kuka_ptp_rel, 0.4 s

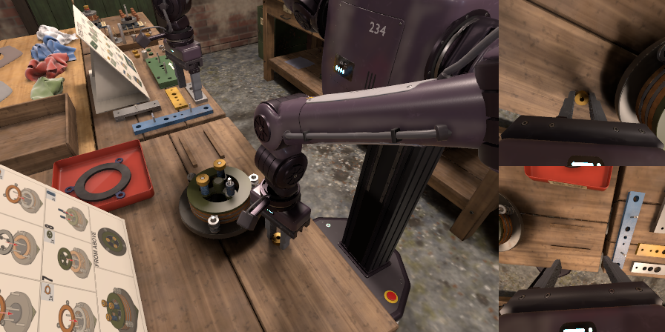R joints 147 61 -135 118 -84 25 -52, 408 -307 172, 0 1 -100, 18 -98 -1, 80. L joints 113 31 -125 121 -61 5 13, 382 117 15, 0 0 -100, 30 -95 0, 25. Torso joints 692. Base. Camera 574 424 537, -30 -68 -66, -90 44 -5

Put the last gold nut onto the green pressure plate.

R: PTP_REL {A1 0.01, A2 0.05, A3 -0.01, A4 0.07, A5 0.01, A6 -0.04, A7 0.03}
L: PTP_REL {A1 7.37, A2 2.87, A3 5.75, A4 2.90, A5 -5.95, A6 8.76, A7 18.44}
L: GRIP(0.4)
